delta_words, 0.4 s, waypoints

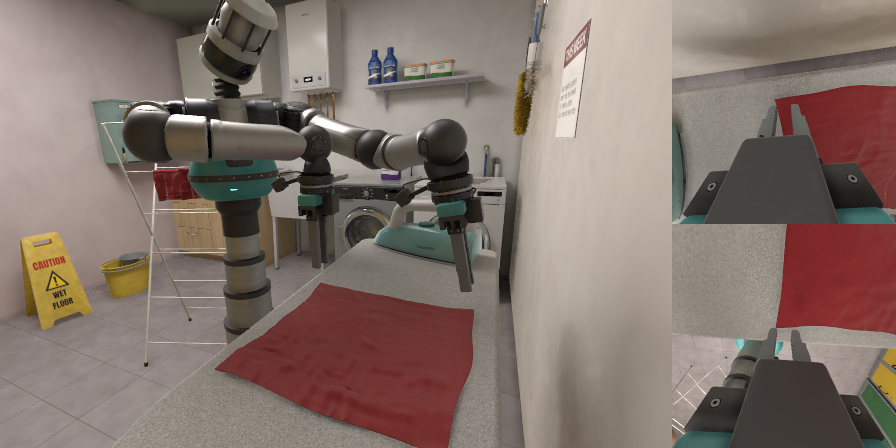R -40 233 639, 1 100 0, -44 0 -90, 20. L 208 231 511, 18 98 -9, -46 0 -89, 20. Camera 1174, -1 24 97, 100 3 0

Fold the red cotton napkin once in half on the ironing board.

R left 3 down 47 tipaway 0 L right 5 down 49 tipaway 0
